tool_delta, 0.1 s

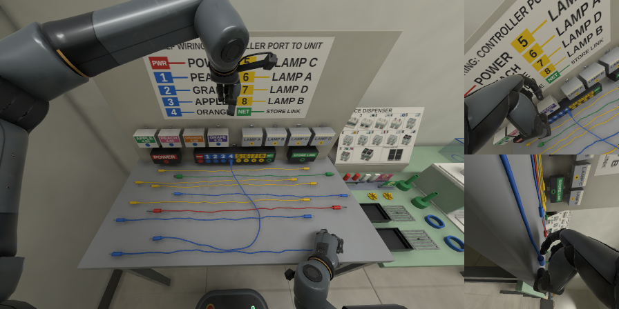R 355 611 152, 77 64 -1, 21 -23 95, 15, tips 15 25 107, 26 69 109, 6 43 75, -13 40 67. L -1 232 432, 0 100 0, 3 0 -100, 15, tips 17 -24 108, 26 -68 109, 6 -44 75, -13 -41 67. Base. Camera 617, 0 70 72, 100 0 0

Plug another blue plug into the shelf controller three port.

R501500503500500500502t505498502i500500500m500500499r500500500 L501499500500500500501t499500500i500500500m500500499r500500500 B500500500
